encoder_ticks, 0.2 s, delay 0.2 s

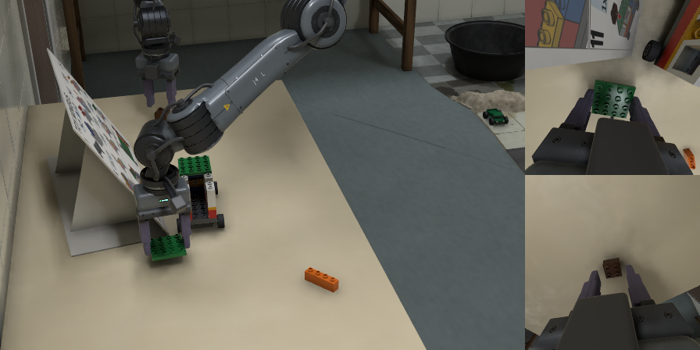R joints -59 39 -10 109 -13 -42 29, 19 -336 45, 0 0 -100, 32 -95 0, 45. L joints 29 -2 -35 42 -33 -63 -70, 489 58 37, 1 0 -100, -75 66 0, 63. Torso joints 698. Base. Camera 1465 940 925, -72 -49 -50, -55 84 -3
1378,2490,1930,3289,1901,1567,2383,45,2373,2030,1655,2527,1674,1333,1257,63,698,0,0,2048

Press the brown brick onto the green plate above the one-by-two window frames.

1421,2469,1904,3227,1912,1589,2359,18,2263,2028,1798,2807,1514,1108,1319,51,698,0,0,2048
